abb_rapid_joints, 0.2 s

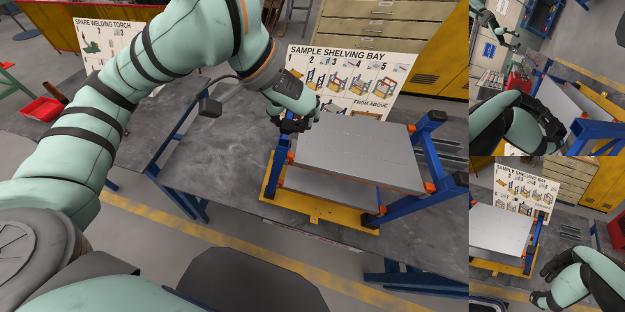R joints 74 136 -38 130 -72 88 -150, 304 -317 1140, -24 44 -86, 87 -31 -40, 24, tips 13 21 105, 18 58 105, 4 58 105. L joints 84 48 -37 126 114 -96 25, 400 16 1081, 33 -1 -94, 2 100 -1, 21, tips 12 -21 104, 18 -55 105, 3 -55 105. Torso joints 203. Base. Head 19 46. Camera 157 25 1313, 52 23 -82, 32 -94 -6
T_ROB_R: MoveAbsJ [73.7,135.8,-38.0,130.2,-71.5,88.2,-150.3], vmax, fine, tool0;
T_ROB_R: g_MoveTo 24.0;
T_ROB_R: Set_thumb [12.8,21.0,104.7];
T_ROB_R: Set_index [17.6,57.6,105.3];
T_ROB_R: Set_middle [3.9,57.6,105.2];
T_ROB_L: MoveAbsJ [83.6,47.7,-36.8,125.8,113.9,-95.9,25.3], vmax, fine, tool0;
T_ROB_L: g_MoveTo 21.3;
T_ROB_L: Set_thumb [12.2,-20.8,104.1];
T_ROB_L: Set_index [17.8,-54.7,105.0];
T_ROB_L: Set_middle [3.3,-54.7,105.3];
Set_torso [203.4];
Set_base [0.0,0.0,0.0];
Set_head [19.1,45.9];

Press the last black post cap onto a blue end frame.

T_ROB_R: MoveAbsJ [73.7,135.8,-38.1,130.3,-71.5,88.2,-150.3], vmax, fine, tool0;
T_ROB_R: g_MoveTo 24.1;
T_ROB_R: Set_thumb [12.7,20.9,103.9];
T_ROB_R: Set_index [17.3,57.7,105.4];
T_ROB_R: Set_middle [3.8,58.3,104.4];
T_ROB_L: MoveAbsJ [81.5,46.9,-36.9,126.6,113.3,-95.1,22.7], vmax, fine, tool0;
T_ROB_L: g_MoveTo 6.4;
T_ROB_L: Set_thumb [13.8,-36.6,99.4];
T_ROB_L: Set_index [16.8,-45.2,102.2];
T_ROB_L: Set_middle [3.5,-48.9,103.4];
Set_base [-0.3,0.0,0.0];
